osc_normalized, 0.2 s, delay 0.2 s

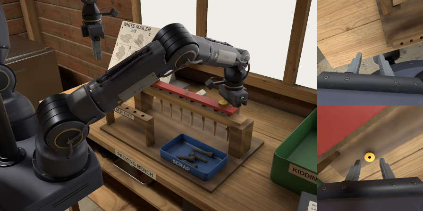R 612 -357 908, 0 0 -100, 46 89 1, 45. L 406 115 1101, 0 0 -100, -40 -92 0, 40. Base. Camera -239 -841 1492, 62 62 -48, 69 -72 -4

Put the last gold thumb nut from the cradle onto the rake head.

[0.001, -0.004, -0.102, 0.000, 0.000, 0.000, 0.19, 0.000, 0.000, 0.000, 0.000, 0.000, 0.000, 0.27, 0.000, 0.000, 0.000]
